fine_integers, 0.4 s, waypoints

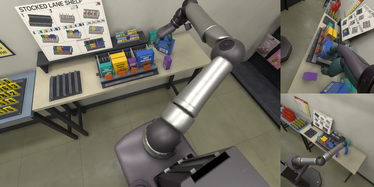R 516 -309 154, -4 -1 -100, 37 93 -2, 45, tips 15 17 125, 23 76 125, 6 76 126, -10 40 66, -22 39 59. Base. Camera 2 119 694, 45 -24 -86, -47 -88 0
51643,-30903,15375,-5859,-30480,196,4493,1511,1654,12470,2337,7649,12539,596,7646,12558,-985,3991,6566,-2163,3929,5947,0,0,0

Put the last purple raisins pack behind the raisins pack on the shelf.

49181,-35937,9375,-1553,-31354,-31,4490,1523,1629,12472,2327,7586,12537,590,7558,12551,-993,4061,6529,-2150,3952,5880,27,-35,-1
